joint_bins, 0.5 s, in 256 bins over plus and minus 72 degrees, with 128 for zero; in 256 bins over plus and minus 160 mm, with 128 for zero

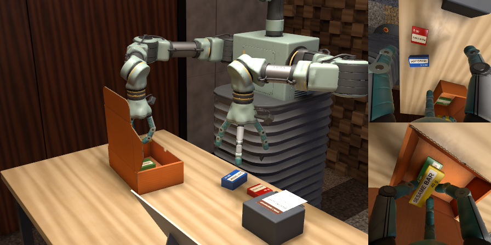R joints 96 18 -98 77 -117 104 122, 570 -83 115, 0 -2 -100, 11 99 -2, 35, tips 0 -34 147, 17 11 145, -19 11 145. L joints 105 53 -99 123 132 -105 -36, 410 242 150, 0 0 -100, 74 67 0, 142, tips 0 82 146, 71 -41 147, -71 -41 147. Torso joints 296. Base. Camera 1233 1084 657, -56 -76 -34, -80 59 -1

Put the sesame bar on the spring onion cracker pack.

120 128 127 127 125 121 131 34 128 128 128 128 128 128 128 128 128 128 128 128 128 128 128 128 255 128 128 128 128 128 128 128 128 128 128 128 128 128
